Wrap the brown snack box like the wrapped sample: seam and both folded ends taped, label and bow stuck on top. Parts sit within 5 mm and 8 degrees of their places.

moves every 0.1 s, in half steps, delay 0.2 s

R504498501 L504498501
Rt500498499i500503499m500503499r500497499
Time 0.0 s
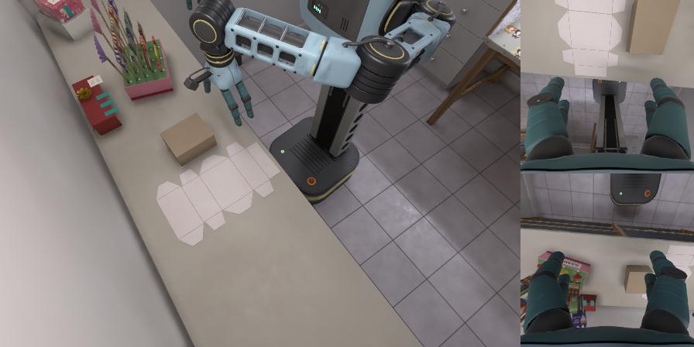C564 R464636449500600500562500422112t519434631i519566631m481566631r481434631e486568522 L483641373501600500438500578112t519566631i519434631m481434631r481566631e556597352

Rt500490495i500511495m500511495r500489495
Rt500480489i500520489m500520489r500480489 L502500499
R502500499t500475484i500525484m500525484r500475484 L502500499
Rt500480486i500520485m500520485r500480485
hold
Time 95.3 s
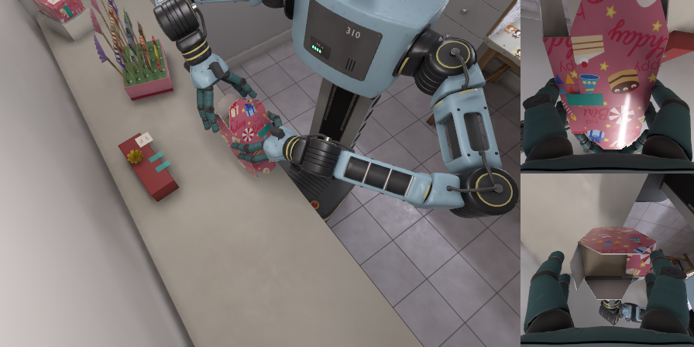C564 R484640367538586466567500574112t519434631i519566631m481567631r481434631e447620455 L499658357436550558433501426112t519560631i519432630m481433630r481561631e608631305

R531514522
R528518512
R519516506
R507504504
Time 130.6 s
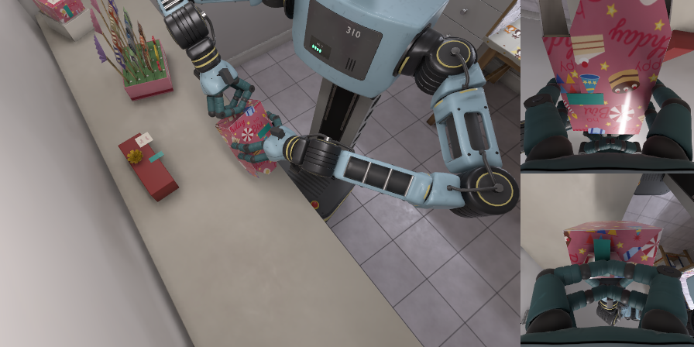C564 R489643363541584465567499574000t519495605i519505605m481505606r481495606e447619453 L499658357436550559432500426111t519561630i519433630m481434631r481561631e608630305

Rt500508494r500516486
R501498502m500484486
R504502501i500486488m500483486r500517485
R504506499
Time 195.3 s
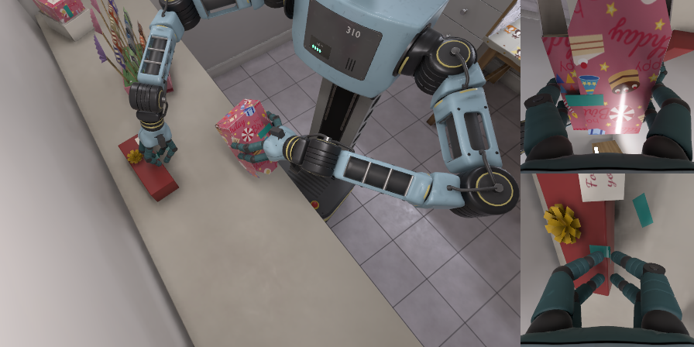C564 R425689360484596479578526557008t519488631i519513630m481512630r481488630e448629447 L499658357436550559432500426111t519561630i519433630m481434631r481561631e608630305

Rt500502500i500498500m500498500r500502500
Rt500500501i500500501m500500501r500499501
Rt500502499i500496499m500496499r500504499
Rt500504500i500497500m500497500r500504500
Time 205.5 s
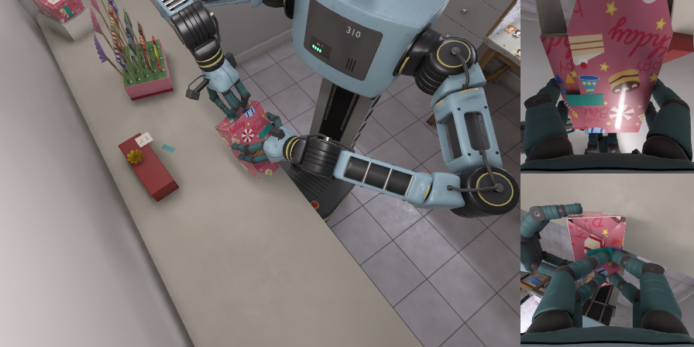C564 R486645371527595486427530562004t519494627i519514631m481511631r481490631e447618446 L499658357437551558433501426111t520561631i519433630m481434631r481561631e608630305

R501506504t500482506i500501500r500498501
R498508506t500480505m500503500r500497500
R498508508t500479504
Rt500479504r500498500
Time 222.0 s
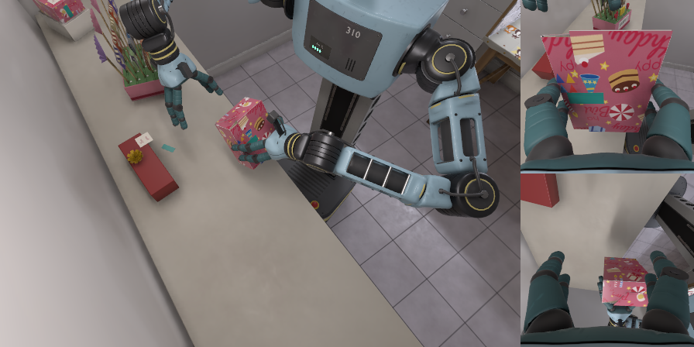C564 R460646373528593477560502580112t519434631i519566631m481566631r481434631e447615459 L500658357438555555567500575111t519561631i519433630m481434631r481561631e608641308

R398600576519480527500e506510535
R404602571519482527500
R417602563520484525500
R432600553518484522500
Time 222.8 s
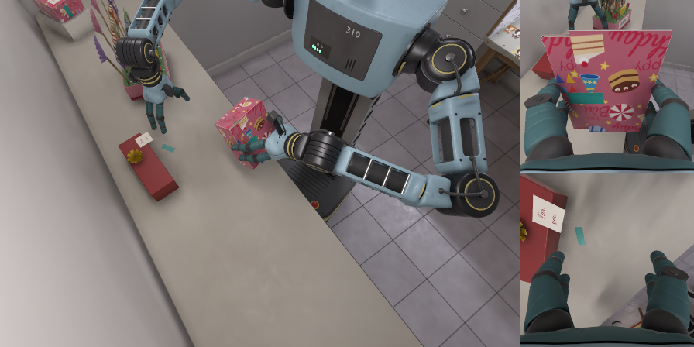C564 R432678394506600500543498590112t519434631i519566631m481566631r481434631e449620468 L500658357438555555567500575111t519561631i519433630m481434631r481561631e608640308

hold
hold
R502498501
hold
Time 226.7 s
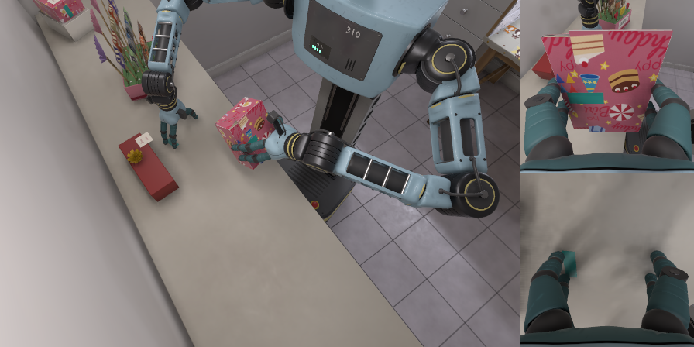C564 R433704397501600502547498588112t519434631i519566631m481566631r481434631e449628467 L500658357438555555567500575111t519561631i519433630m481435631r481561631e608640308

R530498526501520498500
R530498524501520498500
R531498522501520498500
R531498522500518500500
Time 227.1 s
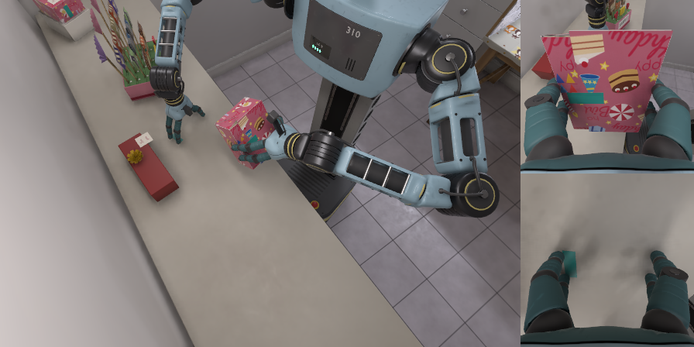C564 R437704401501600501556498583112t519434631i519566631m481566631r481434631e451627472 L500658357438555555567500575111t519561631i519433630m481435631r481561631e608640308

R523498515500512500500
hold
R506494502
R501488498
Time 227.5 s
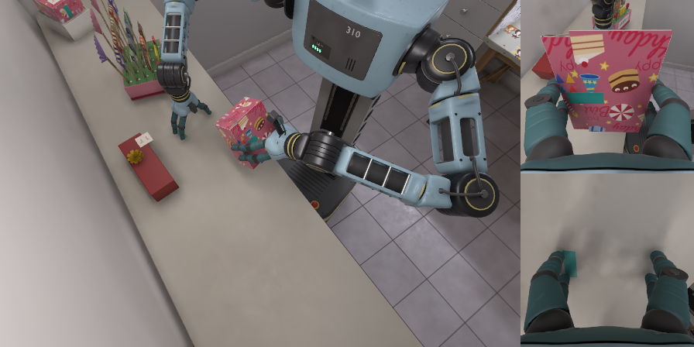C564 R442704404501600501564498576112t519434631i519566631m481566631r481434631e452626476 L500658357438555555567500575111t519561631i519433630m481435631r481561631e608640308

R499478496
R496470493
R483466478499500502500
R468468461497500503500
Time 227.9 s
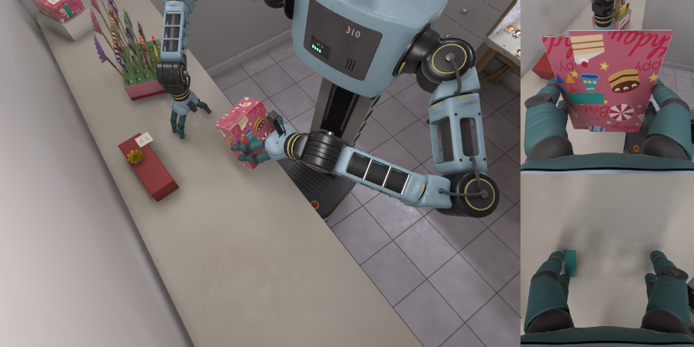C564 R442702404502600501565498576112t519434631i519566631m481566631r481434631e452626476 L500658357438555555567500575111t519561631i519433630m481435631r481561631e608640308

R454474445e483502445
R448480436e482498436
R460486451e486500448
R479492473
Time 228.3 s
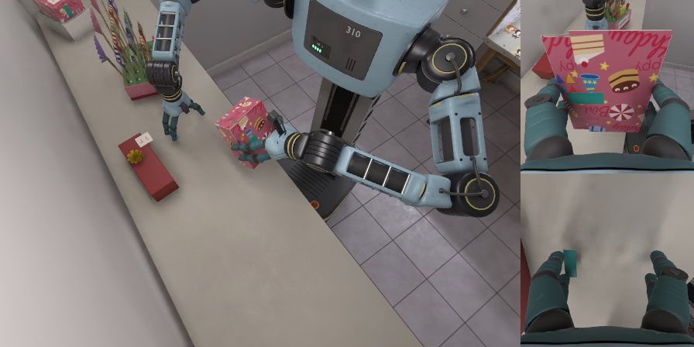C564 R436698398501600500565499576112t519434631i519566631m481566631r481434631e451626472 L500658357438555555567501575111t519561631i519433630m481435631r481561631e608640308

hold
hold
hold
hold
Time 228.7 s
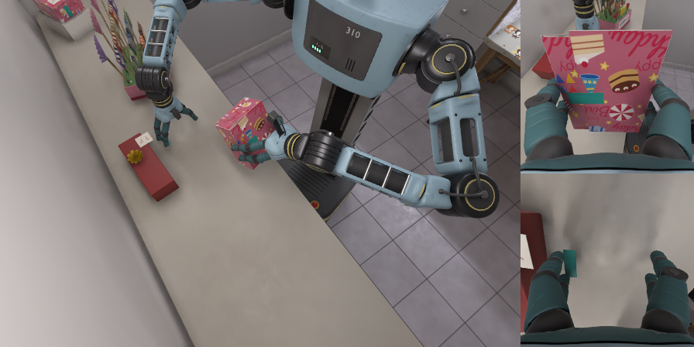C564 R432697393500600500565499576112t519434631i519566631m481566631r481434631e449626466 L500658357438555555567500575111t519561631i519433630m481435631r481561631e608640308

hold
hold
R502500501
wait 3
R511476512499500498500
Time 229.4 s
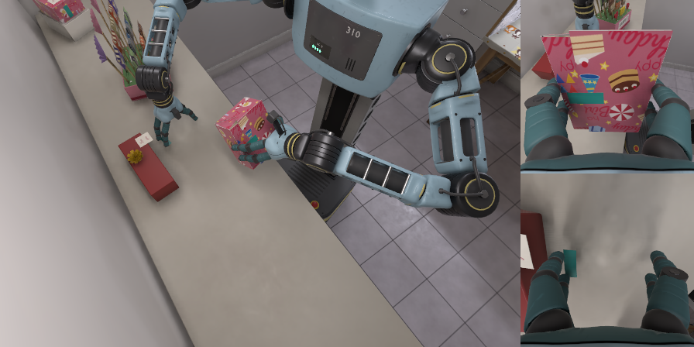C564 R432697393500600500565500576112t519434631i519566631m481566631r481434631e449626466 L500658357438555555567500575111t519561631i519433630m481435631r481561631e608640308

R521452521495500496500
R531430522493500494500
R541420516492498491500
R550412509491498489500
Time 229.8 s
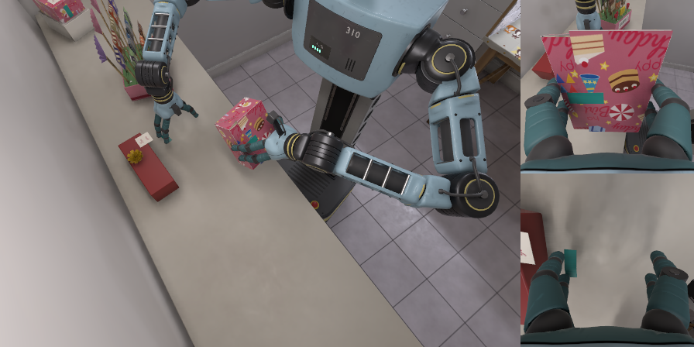C564 R434693394501600499565500576112t519434631i519566631m481566631r481434631e449625468 L500658356438555555567500574111t519561631i519433630m481435631r481561631e608640308

R558406501491496487500
R566398495489496486500
R574392491489496486500
R583388489488496486500
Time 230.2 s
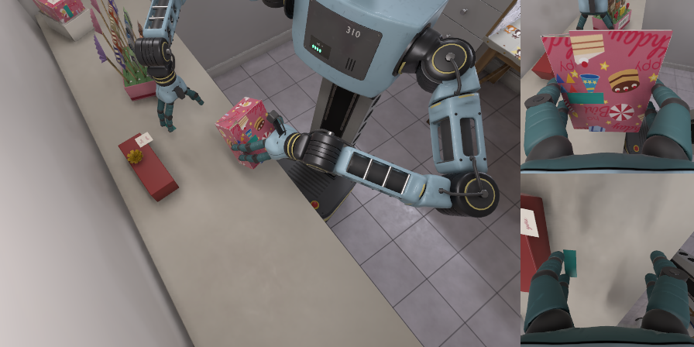C564 R441678395507600493564501577112t519434631i519566631m481566631r481434631e451621474 L500658357438555555567500575111t519561631i519433630m481435631r481561631e608640308

R588386485488496484500
R595386482486496483500
R598388479486496483500
R601394478486496483500
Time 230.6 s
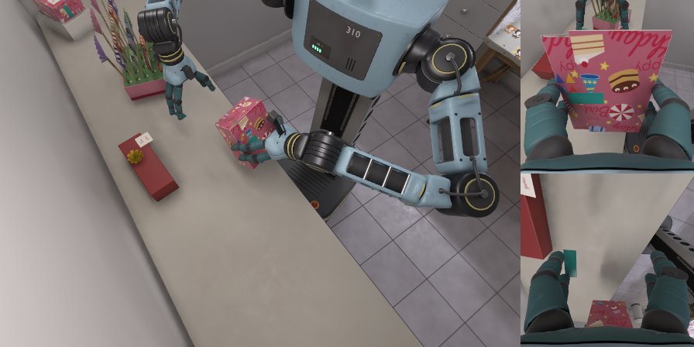C564 R454661393514598487562502578112t519434631i519566631m481566631r481434631e451618476 L500658357438555555567500574111t519561631i519433630m481435631r481561631e608640308

R601402476488496484500e492472472
R601414476488496484500e491474468
R601428478488498484500
R598446479489498486500
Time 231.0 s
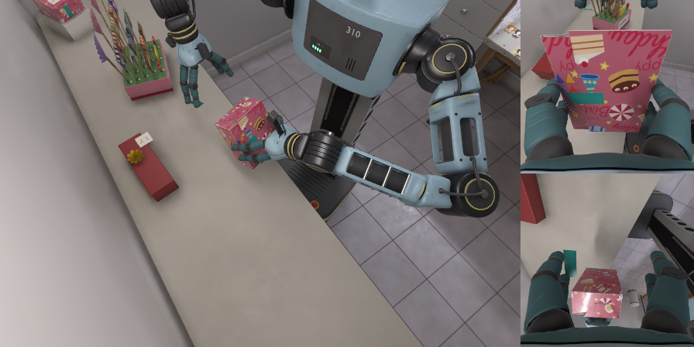C564 R470644389522595480561503579112t519434631i519566631m481566631r481434631e450615474 L500658357438555555567500575111t519561631i519433630m481435631r481561631e608640308

R596462481489498488500
R590484485491498489500
R583500487492498491500
R559508492
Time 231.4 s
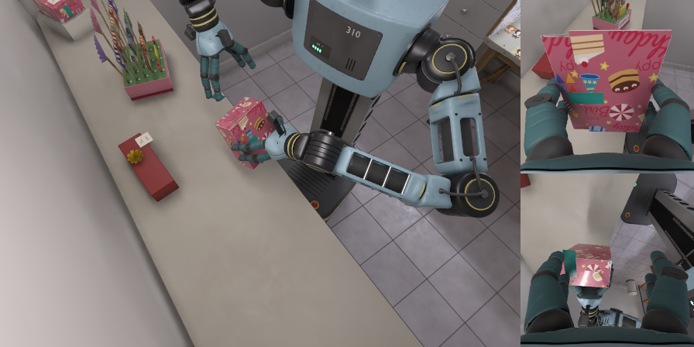C564 R486635385528592474560504580112t519434631i519566631m481566631r481434631e449611468 L500658357438555555567500575111t519561631i519433630m481435631r481561631e608640308

R534506498
hold
hold
hold
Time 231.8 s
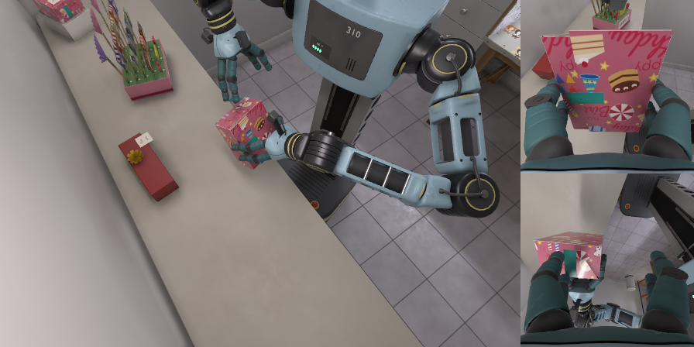C564 R495636384531591472560504580112t519434631i519566631m481566631r481434631e448611465 L500658357438555555567500575111t519561631i519433630m481435631r481561631e608640308

hold
hold
R508512494
R514524488
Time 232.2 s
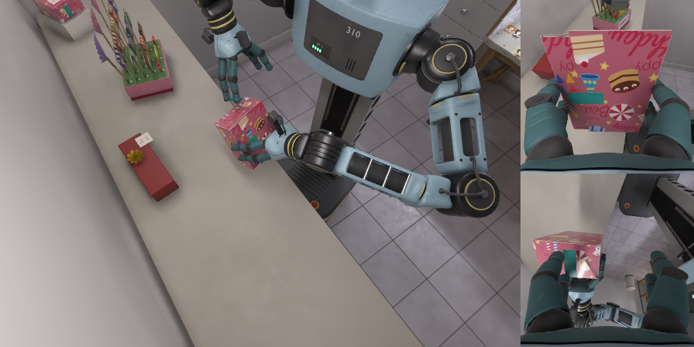C564 R495636384532591472560504580112t519434631i519566631m481566631r481434631e448611465 L500658357438555555567500575111t519561631i519433630m481435631r481561631e608640308

R517530486
R516526490
R512522493
R510518495
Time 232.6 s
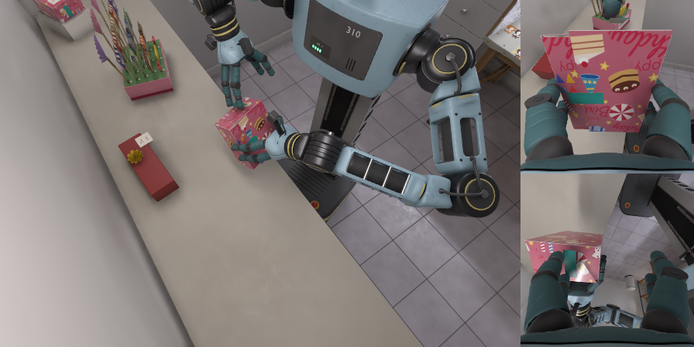C564 R496640382532591472560504580112t519434631i519566631m481566631r481434631e448612464 L500658357438555555567500575111t519561631i519433630m481435631r481561631e608640308

R507512498
R506508500501500498500
hold
R504502499502500499500r500502501
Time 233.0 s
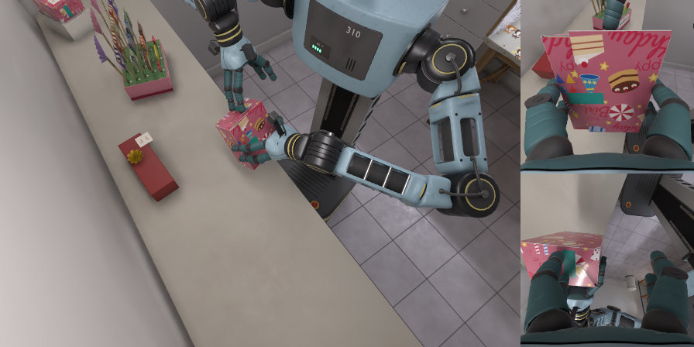C564 R498642381531591471560504580112t519434631i519566631m481566631r481433631e448613463 L500658356438555555567500575111t519561631i519433630m481435631r481561631e608641308

hold
Rr500503501
hold
Rr500503501
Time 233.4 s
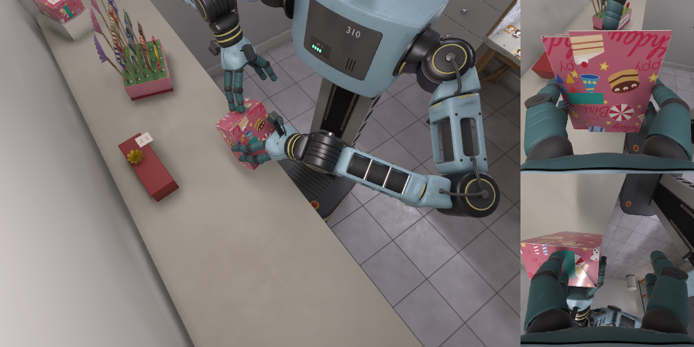C564 R498642381532590471561504579112t519434631i519566631m481566631r481432631e448613463 L500658356438555555567500575111t519561631i519433630m481435631r481561631e608641308

R504504501r500504501
R506508502
R506510502r500504502
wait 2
Rr500506502
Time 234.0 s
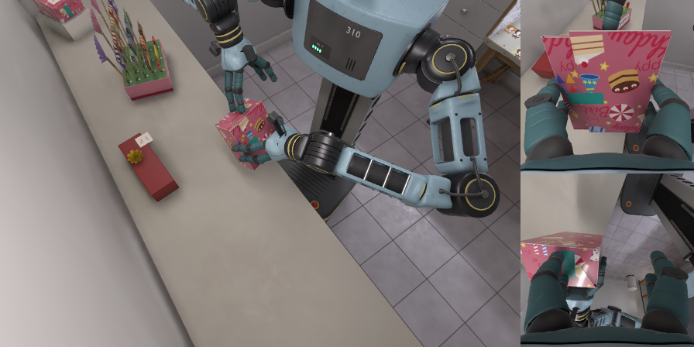C564 R498643381531590471561504579112t519434631i519566631m481566631r481432630e448613463 L500658356438556555567500575111t519561631i519433630m481434631r481561631e608641308

R504500501r500506503
R501494502
R499488504r500507503
R497486503
R496482505
